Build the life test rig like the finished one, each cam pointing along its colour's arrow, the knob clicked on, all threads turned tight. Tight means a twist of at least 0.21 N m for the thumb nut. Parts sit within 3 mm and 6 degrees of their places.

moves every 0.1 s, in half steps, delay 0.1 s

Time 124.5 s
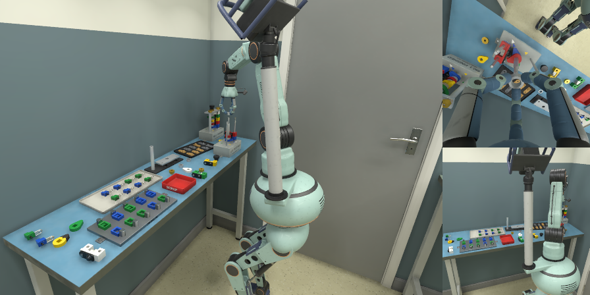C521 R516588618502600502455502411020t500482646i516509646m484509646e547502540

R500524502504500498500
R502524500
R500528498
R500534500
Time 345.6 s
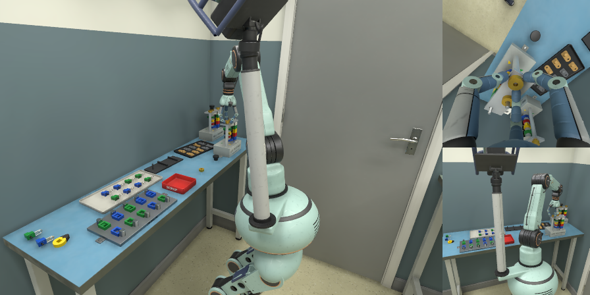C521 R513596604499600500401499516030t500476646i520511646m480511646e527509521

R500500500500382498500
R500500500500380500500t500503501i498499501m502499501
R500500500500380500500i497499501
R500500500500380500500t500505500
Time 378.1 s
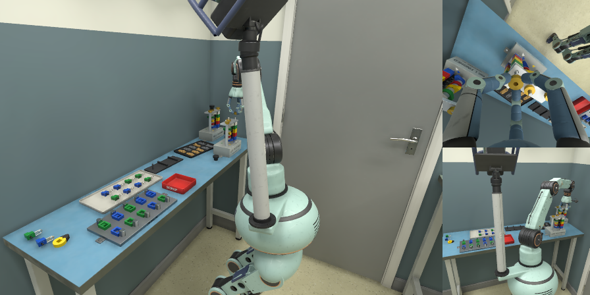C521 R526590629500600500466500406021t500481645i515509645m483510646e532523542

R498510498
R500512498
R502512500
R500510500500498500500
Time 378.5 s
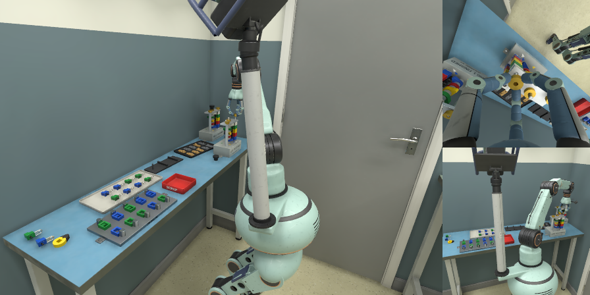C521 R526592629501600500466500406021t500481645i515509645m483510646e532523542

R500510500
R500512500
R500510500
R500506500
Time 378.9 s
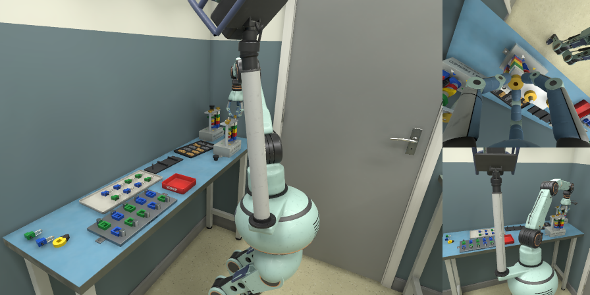C521 R526595629501600500467500405021t500481645i515509645m483510646e532523543

hold
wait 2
R500502500i489494494m513494493
R500504500
R500506500
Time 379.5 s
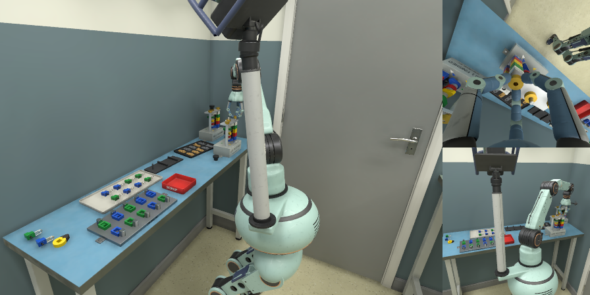C521 R526595629501600500467500406021t500482645i516509645m483510646e532523543

R500506500
hold
Rm513493494
Rt500510496i487493493m515492493
Rt500512494i485492491m517491491
R500502500500508500500t500513494i483491491m518490490
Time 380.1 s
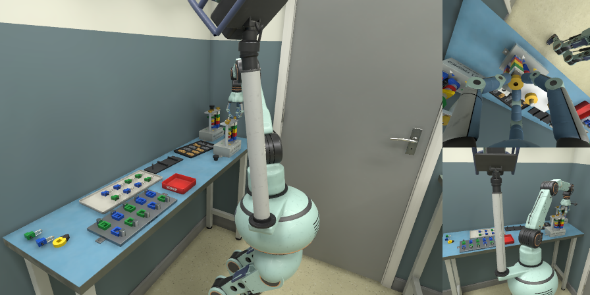C521 R526596629501600500467500406021t500482645i516509645m483510645e532523543

R500502500500548500500i484492492m517490491
R500502500502592500500t500507497i490496496m511494495
R500502500502612500500t500508496i489495494m512493494
R502502500500616500500t500509496i487494493m513491493
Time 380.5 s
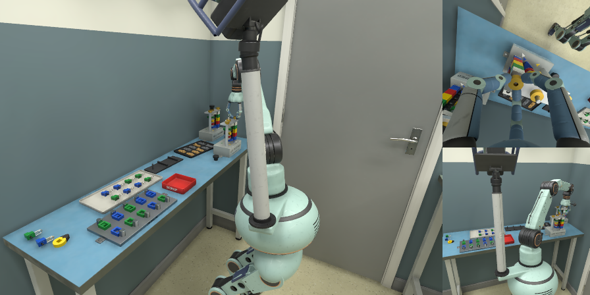C521 R526596629501600500429501430021t500482645i516509645m484511646e531523543

R502502500500616502500t500510495i485493492m515490492
R502500500502616500500i486493493
R502500500502618500500
R502502500500616500500
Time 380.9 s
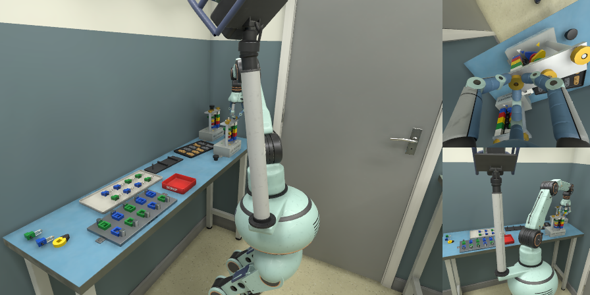C521 R526596629501600500400501509021t500482645i516510645m484511646e531523542

R502500500500616500500
R502500502502618500500
R502500500502616500500
R504500500502616502500
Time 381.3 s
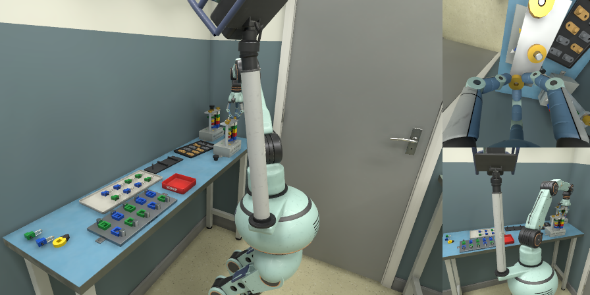C521 R526596629501600500443500582021t500482645i516509645m484511645e531523543

R504500500500616502500
R504500500500616500500t500509496m513490492
R504500500500618500500
R504500500502616500500i484494492m512489493
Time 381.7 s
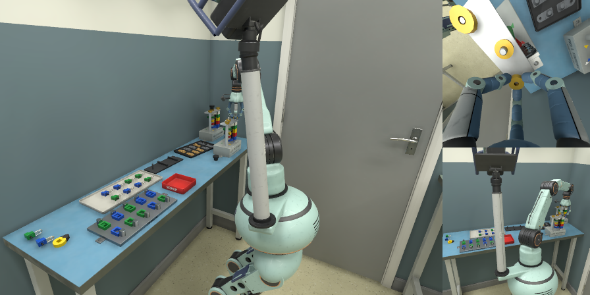C521 R526596629501600500526500597021t500482645i517509645m485511645e532523543

R504500498502616500500
R502500498500618500500
R502500498500616500500
R504500498500618500500
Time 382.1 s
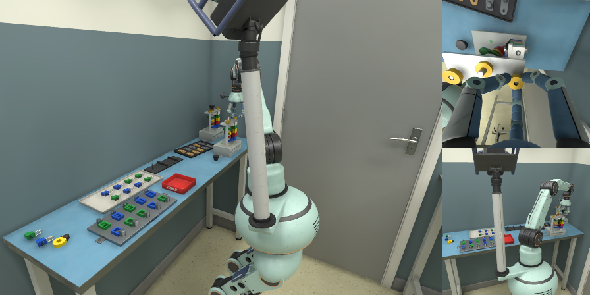C521 R526596629500600500591500542021t500482645i517509645m485510645e532523543

R502500498502616500500
R502500498502616500500
R502500498500616500500
R502500498500618500500t500508497i488496495m509493495
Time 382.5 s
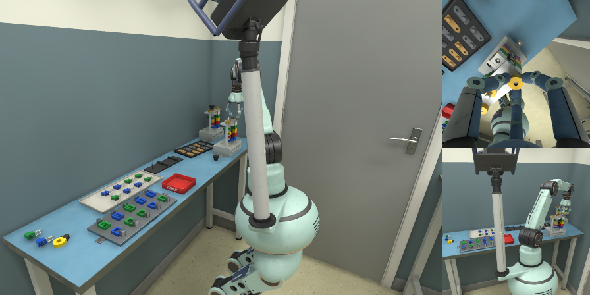C521 R526596629500600500591500459021t500481645i516509645m485510645e532523543

R502500498500616500500t500503499i496499499m503498499
R500500498502608500500t500499500i501501500m499501500
R500500500500570500500t500497500i503502500m498502500
R500500500500524500500t500495500i505503500m496502500
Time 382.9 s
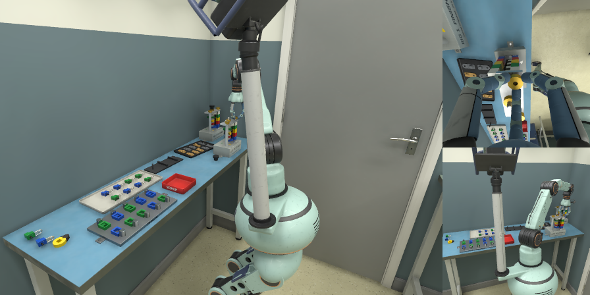C521 R526596629501600500533500406024t500479646i517509646m483511646e532523543

Rt500493500i507504500m492504500
R500500500i506503501
Rt500497501i504502501m495502501
R500500500500492500500t500499501i502501501
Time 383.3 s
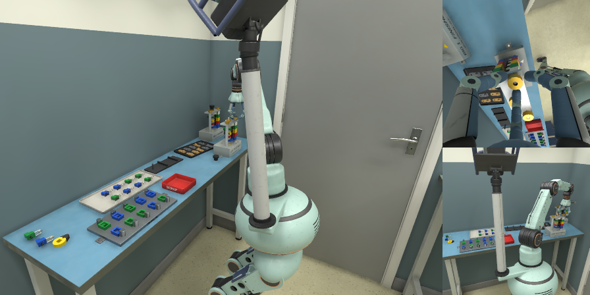C521 R526596629500600500529500404039t500472646i523513646m477514646e532523543

R500500500500450500500
R500500500500406502500
R500500500498384502500i500501500
R500500500500380500500
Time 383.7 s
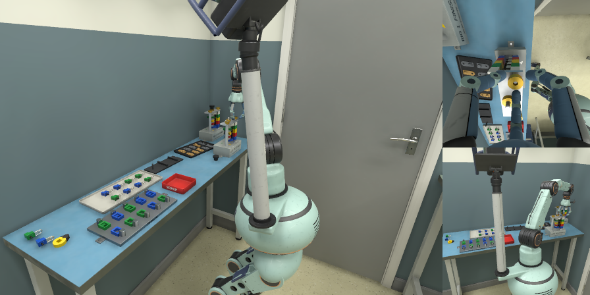C521 R526596629500600500568500427041t500472647i524514646m475514647e532523543

R500502500500378500500
R500500500500380500500
R500500500500382500500
R500500500500382500500
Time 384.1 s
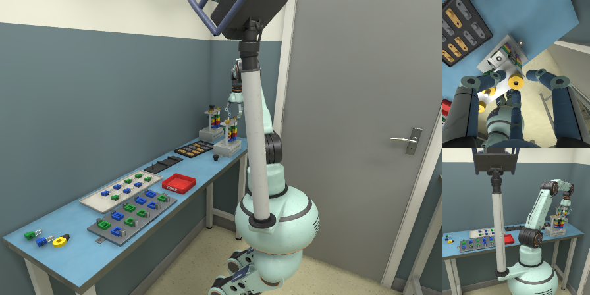C521 R526596629500600500600500509041t500472647i524514646m475514647e532523543

R500500500500380500500
R500500500500380500500
R500500500500382500500
R500500500500380500500
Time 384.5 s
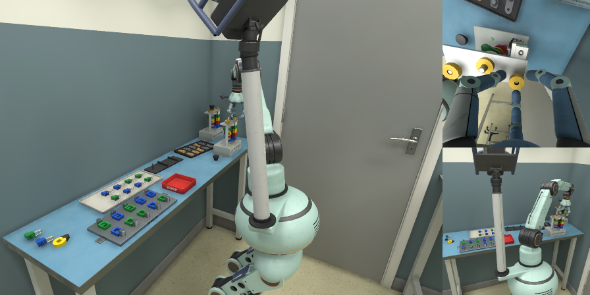C521 R526596629500600500556500583041t500472647i524514646m475514647e532523543

R500500500500382500500
R500500500500380500500t500503500i497498500m503498500
R500500500500382500500t500504499i496497499m505497499
R500500500500382500500t500503500i497498500m503498500
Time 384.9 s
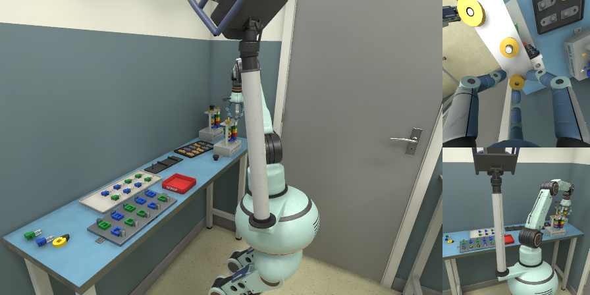C521 R526596629500600500471500596038t500473647i523514646m476514647e532523543

R500500500500380500500t500505498i494497498m506497498
R500500500500380500500t500501500i499500500m501500500
R500500500500380500500i501500500m499501500
R500500500500382500500t500498501i502501501
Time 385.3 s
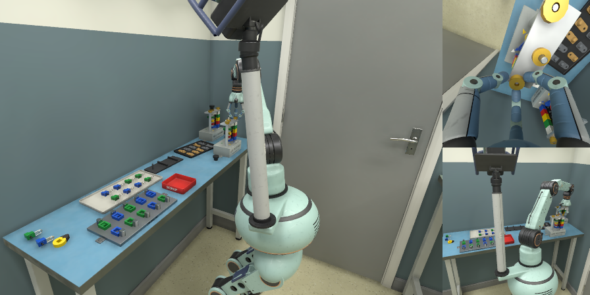C521 R526596629499600500407500537029t500477646i519511645m480511646e532523543

R500500500500380500500i502501501
R500500500502380500500t500504501i497498501m503498501
R500500500502380500500t500505500
R500500500500380498500t500505500i496498500m504498500
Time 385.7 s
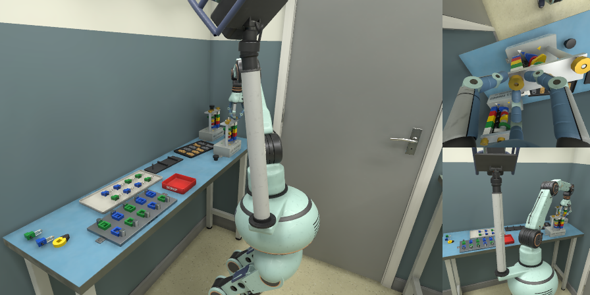C521 R526596629499600500413500451031t500477647i520512647m479512647e532523543

R500500500500382498500t500505500i495497500m505497500
R500500500500386500500t500503499i496498498m505498498
R500500500500432500500t500507497i491495496m511494495
R500500500500472500500t500512493i486491491m516492491
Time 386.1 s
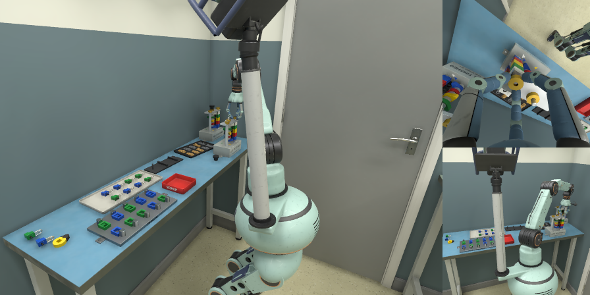C521 R526596629500600500477500403024t500480647i516510647m482510647e532523543

Rt500513493i485491491m517491490
R500498500500508500500i486491492m516491491
R500498500500550500500
R500498500500594500500
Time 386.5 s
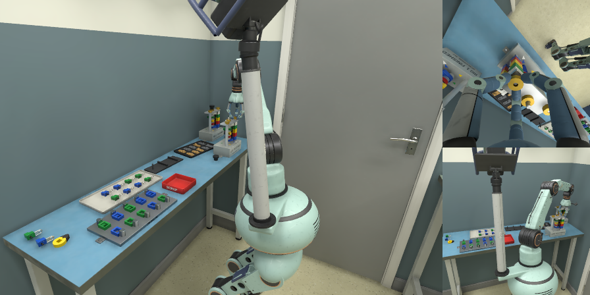C521 R526597629500600500476500403021t500482646i516509646m484510646e532523543

R500498500500618500500
R500498500500620500500
R500498500500620500500
R500498500500622500500
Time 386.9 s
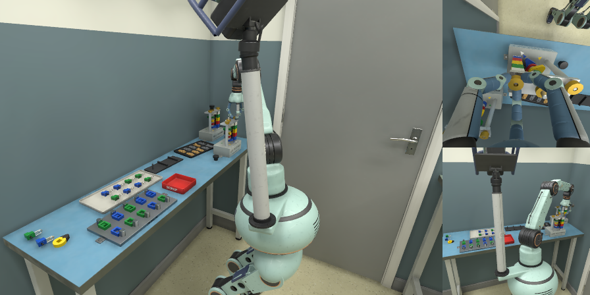C521 R526597629500600500411500454021t500482646i516509646m484511646e532523543

R500498500500620500500t500512495i485492492m514489492
R502498500500620500500
R502498500500620500500
R502498500500620500500
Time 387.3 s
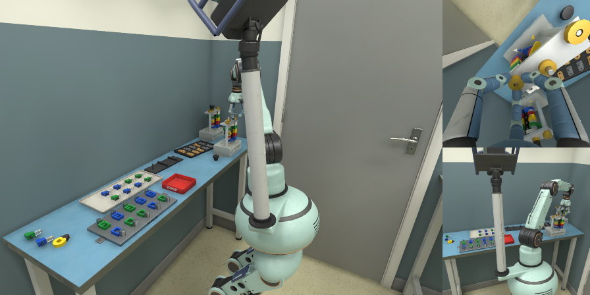C521 R526597629500600500409500541021t500482646i516509646m484511646e532523543

R502498500500620500500
R502498500500620500500
R502498500500618500500
R504498500500620500500
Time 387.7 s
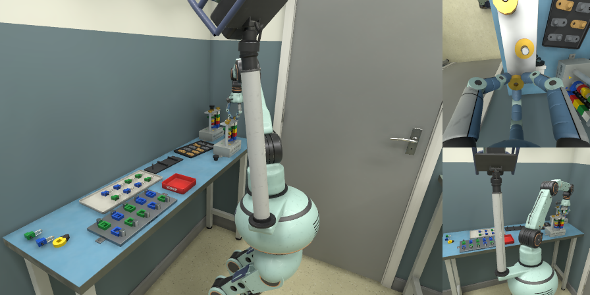C521 R526597629500600500475500597021t500482646i516509646m484511646e532523543

R504498500500620500500
R504496498500618500500m513488492
R502496498500622500500
R502498498500620500500
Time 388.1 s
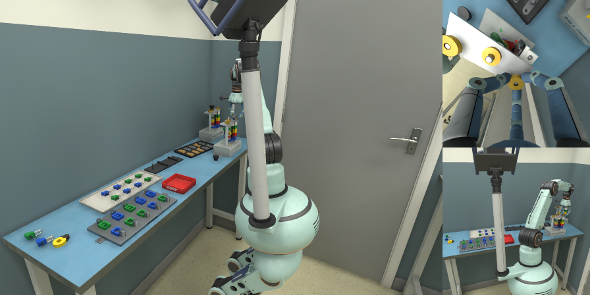C521 R526597629500600500559500581021t500482646i517509646m484510646e532523543

R502498498500620500500
R502496498500618500500
R502496498500622500500
R502496498500620500500
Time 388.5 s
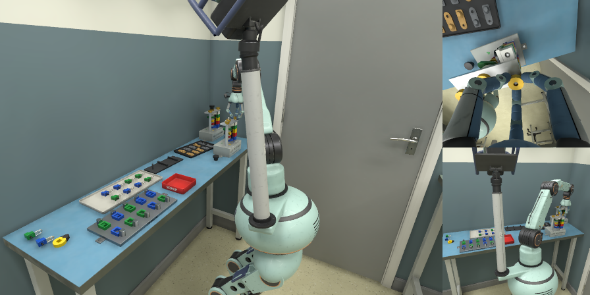C521 R526597629500600500600500504021t500481646i516509646m484510646e532523543

R502496498500620500500
R500498498500620500500t500510495i488495494m509491494
R500496498500618500500t500503498i496498498m503497498
R500496498500612500500t500499500i501500500m499501500
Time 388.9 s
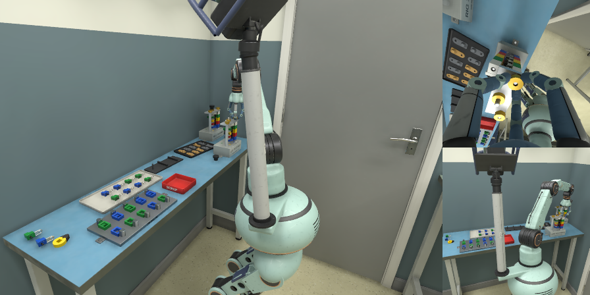C521 R526597629500600500566500425022t500481646i516509646m484510646e532523543

R500498498500572500500t500497500i503502500m498502500
Rt500495500i505503500m496502500
R500500500500504500500t500491500i508505500m492504500
Rt500493500i506504500m494503500
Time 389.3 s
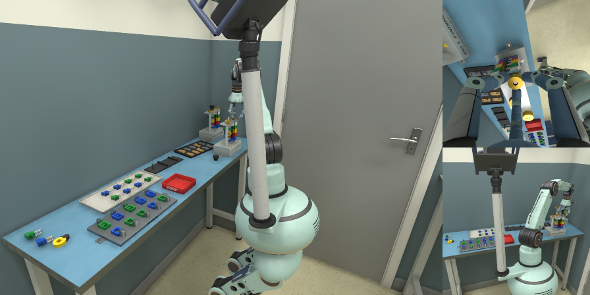C521 R526596629500600500529500404029t500477647i520511646m481512646e532523543

Rt500496500
R500500500500490500500
R500502500500450500500
R500502500500406500500
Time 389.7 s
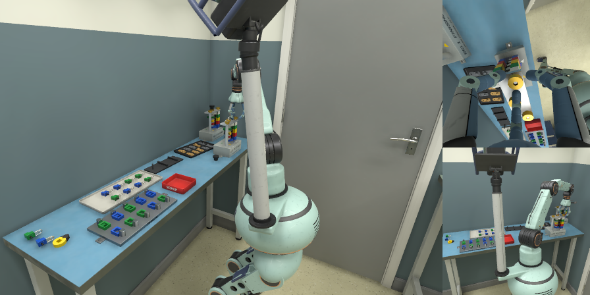C521 R526596629500600500535500407041t500471647i524514646m476514646e532523543

R500502500500384500500
R500502500500382500500
R500500500500382500500
R500500500500380500500
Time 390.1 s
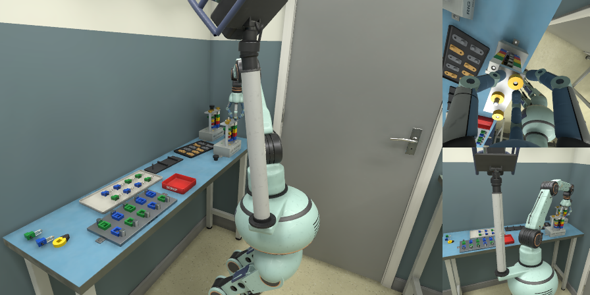C521 R526597629500600500593500464041t500471647i525514646m476514646e532523543

R500500500500380500500
R500500500500378500500
R500500500500382500500
R500500500500382500500
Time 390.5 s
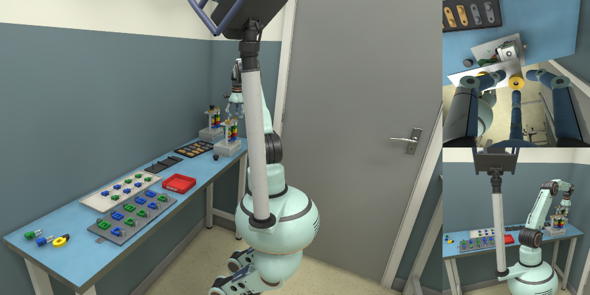C521 R526597629500600500586500550041t500471647i525514646m476514646e532523543

R500500500500380500500
R500500500500378500500
R500500500500380500500
R500500500500380500500t500504500i497499500m503498500
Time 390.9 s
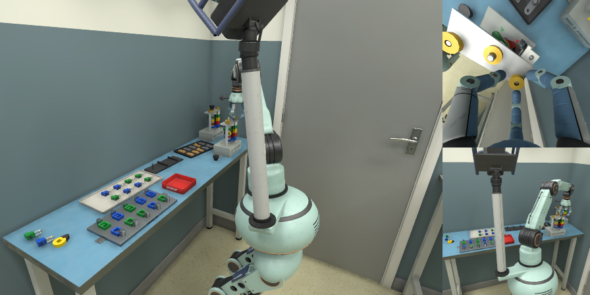C521 R526597629500600500515500599041t500471647i525514646m476514646e532523543

R500500500500378500500t500504499i496498499m504497499
R500500500500380500500t500504500i497499500m503498500
R500500500500382500500t500504499i495497499m505497499
R500500500500380500500t500501501i500500501m500500501
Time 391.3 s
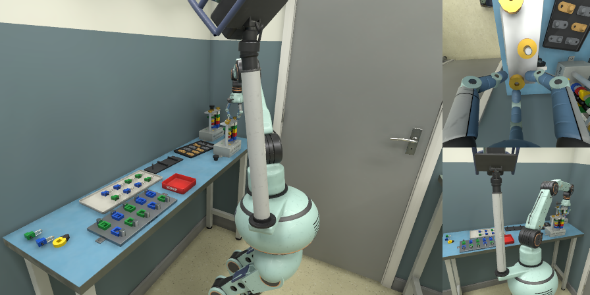C521 R526597629499600500432500573034t500475646i522513646m479512646e532523543

R500500500500382500500t500504498i495497498m505497498
R500500500500382500500t500499501i502501501m498501501
R500500500500382500500
R500500500502382500500t500503501i499499501m502499501
